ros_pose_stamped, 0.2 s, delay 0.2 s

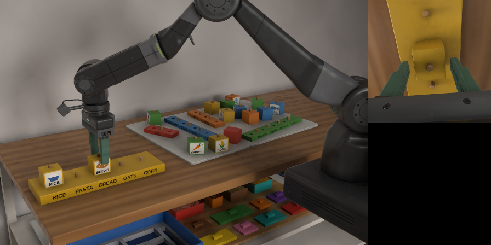R 493 506 75, 0 -1 -100, 100 0 0, 60. Base. Camera -518 902 541, 79 -52 -33, -55 -83 1
pose: {position: {x: 0.4929, y: 0.5059, z: 0.0749}, orientation: {x: 0.707, y: 0.707, z: -0.003, w: 0.003}}
gripper: {position: 0.0601}
base: {forward: 0.0000, left: 0.0000, turn_left: 0.000}

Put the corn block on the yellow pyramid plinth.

pose: {position: {x: 0.4888, y: 0.4166, z: 0.1129}, orientation: {x: 0.713, y: 0.701, z: -0.003, w: 0.003}}
base: {forward: 0.0000, left: -0.0002, turn_left: 0.000}
